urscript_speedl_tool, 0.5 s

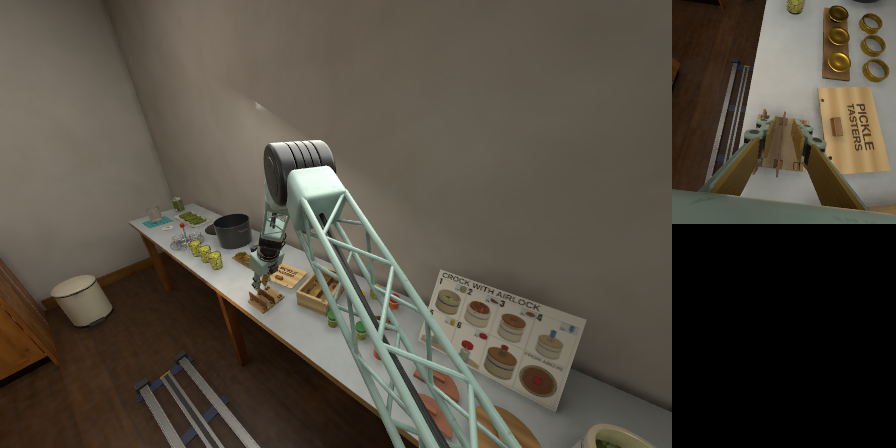R -361 741 832, -34 91 25, 60 0 80, 32. Base. Head 0 27. Camera 830, 0 45 89, 100 0 0

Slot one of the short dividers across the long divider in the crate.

speedl(in_tool([-0.022, 0.000, 0.047, 0.00, -0.01, 0.00]), a=5)
rq_move(209)
set_base([0.000, 0.000, 0.000])
set_head([0.00, 0.00])
